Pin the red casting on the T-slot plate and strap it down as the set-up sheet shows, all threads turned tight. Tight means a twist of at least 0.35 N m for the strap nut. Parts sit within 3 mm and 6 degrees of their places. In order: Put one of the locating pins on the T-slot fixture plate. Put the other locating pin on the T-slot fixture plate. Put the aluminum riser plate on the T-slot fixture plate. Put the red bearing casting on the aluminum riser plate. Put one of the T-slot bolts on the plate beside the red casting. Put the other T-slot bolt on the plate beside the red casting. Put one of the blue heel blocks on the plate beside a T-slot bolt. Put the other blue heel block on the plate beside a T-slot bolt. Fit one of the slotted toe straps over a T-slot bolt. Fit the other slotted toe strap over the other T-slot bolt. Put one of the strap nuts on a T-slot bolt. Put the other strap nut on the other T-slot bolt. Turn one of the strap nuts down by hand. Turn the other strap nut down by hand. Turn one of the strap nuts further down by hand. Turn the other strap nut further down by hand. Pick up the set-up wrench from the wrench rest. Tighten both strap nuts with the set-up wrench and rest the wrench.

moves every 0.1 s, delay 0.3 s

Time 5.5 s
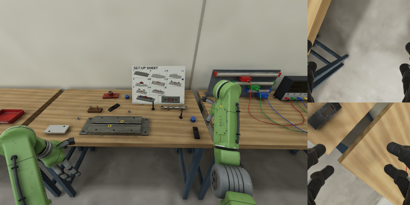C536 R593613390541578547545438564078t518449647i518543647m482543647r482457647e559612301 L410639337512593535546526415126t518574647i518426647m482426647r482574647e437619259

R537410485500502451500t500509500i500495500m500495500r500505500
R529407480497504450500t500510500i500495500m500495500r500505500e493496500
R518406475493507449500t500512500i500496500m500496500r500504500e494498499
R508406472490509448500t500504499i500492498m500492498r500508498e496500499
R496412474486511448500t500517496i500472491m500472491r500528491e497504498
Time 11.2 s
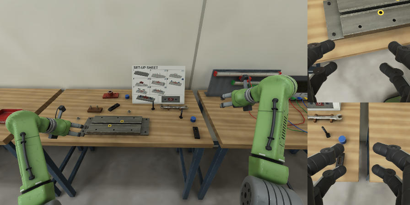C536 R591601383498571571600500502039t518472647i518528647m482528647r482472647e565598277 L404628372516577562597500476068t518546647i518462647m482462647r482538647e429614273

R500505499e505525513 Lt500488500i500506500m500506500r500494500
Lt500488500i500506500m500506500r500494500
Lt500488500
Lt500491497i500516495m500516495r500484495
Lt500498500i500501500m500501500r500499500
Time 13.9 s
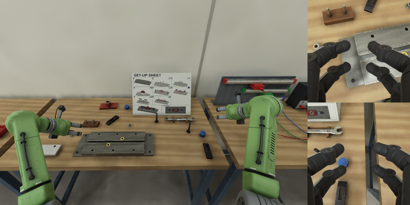C536 R591613383499571571600500502039t518472647i518528647m482528647r482472647e564603277 L404627371515577562597500476024t518520646i518480647m482480647r482520647e429614276

B532510497
B524507497
B516505498
hold
hold
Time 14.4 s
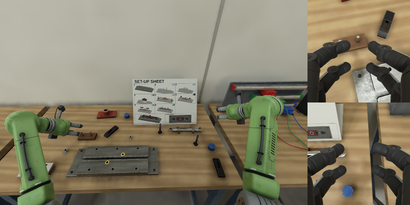C536 R591613382499571570600500502039t518472647i518528647m482528647r482472647e564603274 L404627371515577562597500476024t518520646i518480647m482480647r482520647e430613272

hold
hold
hold
hold
hold
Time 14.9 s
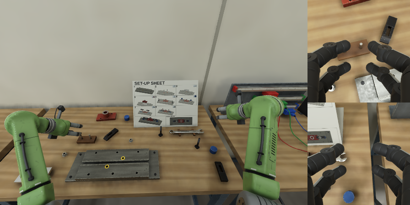C535 R591613383499571571600500502039t518472647i518528647m482528647r482472647e564603276 L403627372515577563597500476024t518520646i518480647m482480647r482520647e429614274

hold
hold
hold
L499509499
L498519500
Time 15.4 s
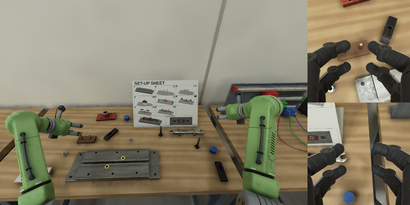C536 R591613383499571571600500502039t518472647i518528647m482528647r482472647e564603275 L404627371515577562597500476024t518520646i518480647m482480647r482520647e429614273

L498521500
L499517500
L499510499
L500503498
hold
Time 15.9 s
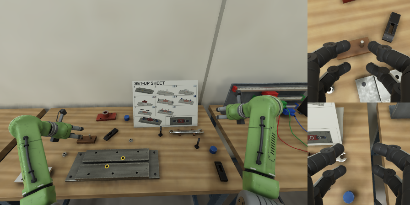C536 R591613383499571571600500502039t518472647i518528647m482528647r482472647e564603275 L403635372515577562597500476024t518520646i518480647m482480647r482520647e430617272

hold
L504506507490500502500
L507514514480500505500
L509517518475500507500
L510518517474500506500
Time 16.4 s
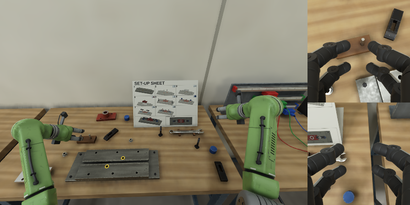C535 R591613383499571571600500502039t518472647i518528647m482528647r482472647e564603275 L403637372515578561597500476024t518520646i518480647m482480647r482520647e430616275

L508515512480500505500
L505514507487500504500
L503514502493500502500
L501514499498500501500
L500515499
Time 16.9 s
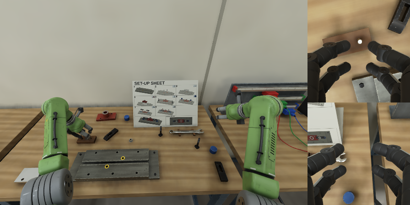C536 R591613383499571571600500502039t518472647i518528647m482528647r482472647e564603274 L407647379506597524597500476024t518520646i518480647m482480647r482520647e429602294

L500513499t500498500i500503500m500503500r500497500
L500508499t500496500i500505500m500505500r500495500
Lt500496500i500505500m500505500r500495500
L500499499t500496500i500505500m500505500r500495500
Lt500496500i500505500m500505500r500495500
